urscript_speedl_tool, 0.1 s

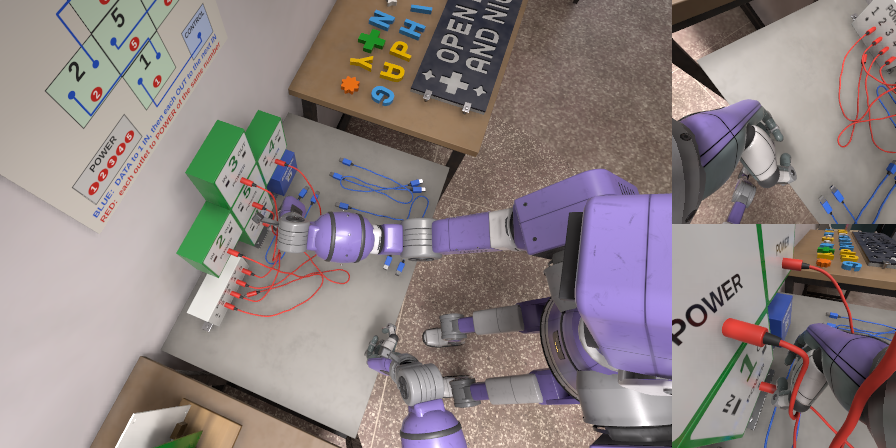R -169 1013 404, -50 86 4, 37 17 91, 12, tips 17 27 107, 18 66 108, 6 43 74, -10 40 66. L 102 1003 105, 8 58 81, 53 -72 46, 12, tips 17 -28 107, 17 -66 108, 6 -44 74, -10 -40 66. Base. Camera 1094, -1 93 36, 100 1 0

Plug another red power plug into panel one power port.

speedl(in_tool([0.005, -0.063, 0.026, 0.00, 0.00, 0.00]), a=5) # right
rq_move(222) # right
set_thumb([0.000, 0.000, 0.000]) # right
set_index([0.000, 0.000, 0.000]) # right
set_middle([0.000, 0.000, 0.000]) # right
set_ring([0.000, 0.000, 0.000]) # right
speedl(in_tool([0.000, 0.000, 0.000, 0.00, 0.00, 0.00]), a=5) # left
rq_move(223) # left
set_thumb([0.000, 0.000, 0.000]) # left
set_index([0.000, 0.000, 0.000]) # left
set_middle([0.000, 0.000, 0.000]) # left
set_ring([0.000, 0.000, 0.000]) # left
set_base([0.000, 0.000, 0.00])
